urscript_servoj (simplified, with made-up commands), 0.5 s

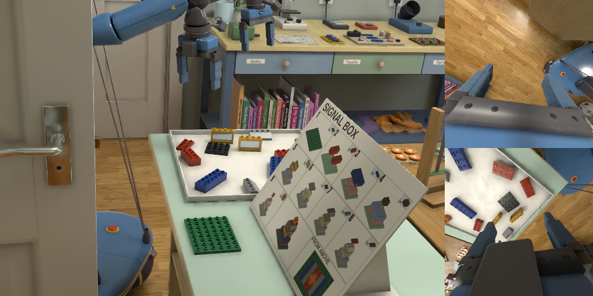R joints -14 1 114 1 -111 127, 435 -122 197, 8 4 -100, -92 38 -6, 94. L joints 17 13 99 2 -104 120, 521 341 197, 14 0 -99, -68 -73 -10, 94. Torso joints 773. Base. Camera 768 -1573 673, -16 90 -41, 98 20 7
right: servoj([-0.2514, 0.0233, 1.9964, 0.0146, -1.9288, 2.2180])
right: rq_move(0)
left: servoj([0.2984, 0.2337, 1.7236, 0.0421, -1.8187, 2.0969])
left: rq_move(0)
set_torso([0.773])
set_base([0.000, 0.000, 0.0000])

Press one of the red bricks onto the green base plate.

right: servoj([-0.2551, 0.0239, 1.9956, 0.0132, -1.9284, 2.2210])
left: servoj([0.3011, 0.2344, 1.7204, 0.0428, -1.8169, 2.0944])
set_base([0.010, -0.050, 0.1544])
